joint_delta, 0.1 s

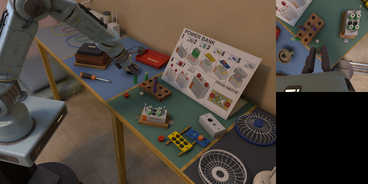R joints -15 27 33 115 -85 33 -98, 504 313 169, 55 15 -82, 27 -96 0, 17. Torso joints 500. Base. Camera 706 -486 725, -18 76 -63, 97 23 0

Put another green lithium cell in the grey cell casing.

R547501489485528486462497 B500500500
